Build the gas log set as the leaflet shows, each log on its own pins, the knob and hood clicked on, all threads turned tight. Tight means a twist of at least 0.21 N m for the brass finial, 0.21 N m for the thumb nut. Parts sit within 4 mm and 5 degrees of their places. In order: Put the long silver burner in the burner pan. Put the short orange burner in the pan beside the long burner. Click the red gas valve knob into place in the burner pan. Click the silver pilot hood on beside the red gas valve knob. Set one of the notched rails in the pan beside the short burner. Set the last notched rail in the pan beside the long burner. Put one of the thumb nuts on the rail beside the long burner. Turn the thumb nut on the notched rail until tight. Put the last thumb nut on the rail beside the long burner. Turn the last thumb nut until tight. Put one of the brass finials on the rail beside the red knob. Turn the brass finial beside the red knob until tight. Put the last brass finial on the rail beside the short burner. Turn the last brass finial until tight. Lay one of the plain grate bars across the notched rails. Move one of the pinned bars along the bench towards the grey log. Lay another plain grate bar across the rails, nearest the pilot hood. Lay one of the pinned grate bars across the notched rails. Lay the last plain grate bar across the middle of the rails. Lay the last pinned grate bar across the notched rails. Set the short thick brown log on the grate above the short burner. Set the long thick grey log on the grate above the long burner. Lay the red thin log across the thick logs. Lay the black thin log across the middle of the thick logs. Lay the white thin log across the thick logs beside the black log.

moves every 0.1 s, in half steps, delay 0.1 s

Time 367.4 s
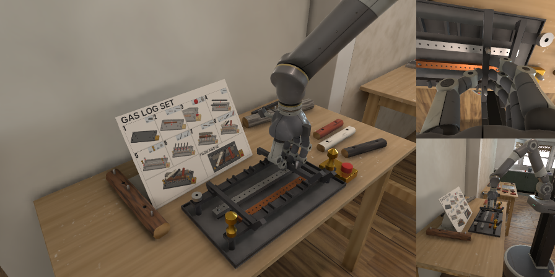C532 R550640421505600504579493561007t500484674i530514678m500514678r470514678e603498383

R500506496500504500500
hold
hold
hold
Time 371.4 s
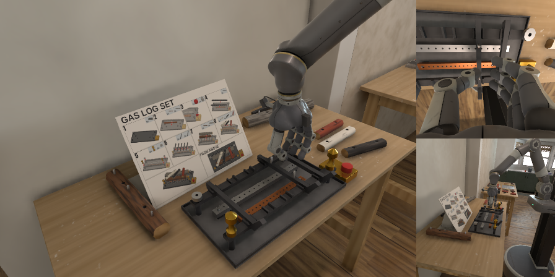C532 R554631427510599506584489553019t500477676i530520678m500520678r470520678e607496381

B500500471
B502500488
R498500496 B511500499
R497500499 B525500502
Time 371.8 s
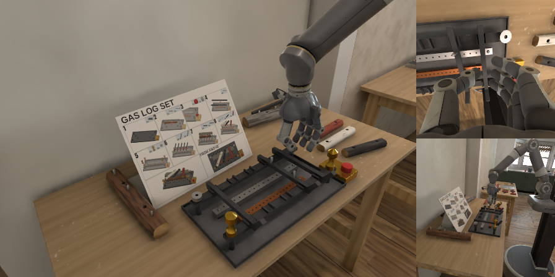C532 R560631435510599505588489547020t500477676i530520678m500521678r470520678e609496385

B539500501
B549500500
B554500500
B553500500
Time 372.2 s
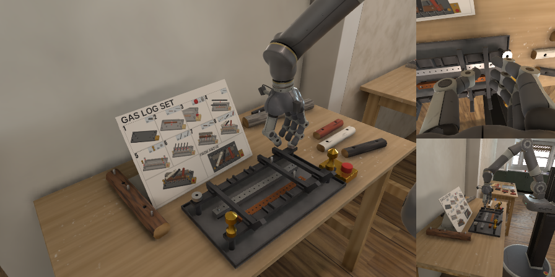C532 R550631446510599505587489547020t500477676i530520678m500521678r470520678e599496396

B548500500
B539500500
B525500500
B510500500
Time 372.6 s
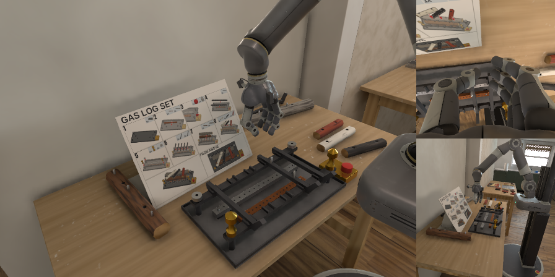C532 R535631462510599504587489547020t500477676i530520678m500521678r470520678e585496412

hold
hold
hold
hold
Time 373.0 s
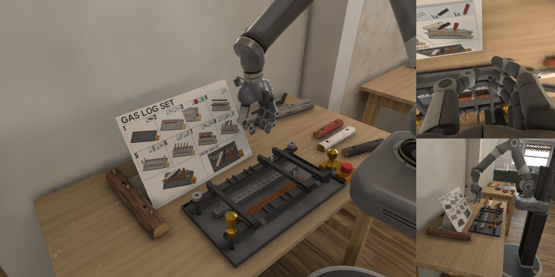C532 R534631464510599505587489547020t500477676i530520678m500521678r470520678e583496414

hold
R508502518500490500500t500498500i500502500m500501500r500502500
R513504542498480501500
R522508573496466502500
